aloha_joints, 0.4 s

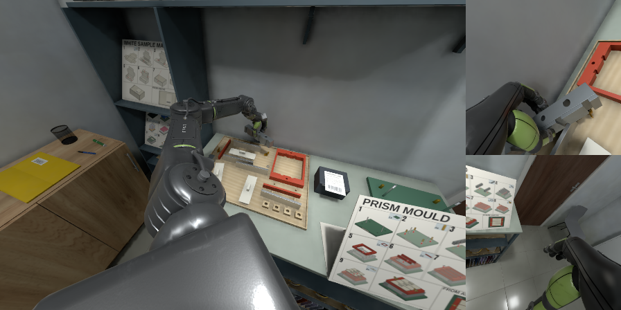R joints 128 92 -82 125 -85 97 -148, 332 -377 1211, 0 0 -100, 100 1 0, 96, tips 15 -12 123, 21 106 124, 4 106 125, -13 107 122, -28 104 102. L joints 54 81 -63 63 92 -43 -5, 470 661 933, -1 0 -100, -96 -27 1, 26, tips 15 -27 124, 24 -67 126, 7 -67 126, -10 -42 56, -22 -42 51. Torso joints 456. Base. Head 66 43. Camera 57 80 1430, 30 66 -69, 91 -41 0
[0.945, 1.418, -1.101, 1.105, 1.604, -0.755, -0.086, 0.27, 0.015, -0.027, 0.124, 0.024, -0.067, 0.126, 0.007, -0.067, 0.126, -0.010, -0.042, 0.056, -0.022, -0.042, 0.051, 2.234, 1.613, -1.433, 2.178, -1.479, 1.691, -2.575, 1.00, 0.015, -0.012, 0.123, 0.021, 0.106, 0.124, 0.004, 0.106, 0.125, -0.013, 0.107, 0.122, -0.028, 0.104, 0.102, 0.456, 0.000, 0.000, 0.000, 1.150, 0.752]

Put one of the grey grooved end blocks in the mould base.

[0.959, 1.432, -1.037, 1.126, 1.787, -0.878, -0.438, 0.11, 0.021, -0.069, 0.103, 0.021, -0.044, 0.117, 0.005, -0.046, 0.116, -0.011, -0.042, 0.056, -0.021, -0.041, 0.051, 2.234, 1.617, -1.433, 2.179, -1.479, 1.691, -2.578, 1.00, 0.015, -0.012, 0.123, 0.021, 0.106, 0.124, 0.004, 0.106, 0.125, -0.013, 0.107, 0.122, -0.028, 0.104, 0.102, 0.456, 0.000, 0.000, 0.000, 1.150, 0.752]
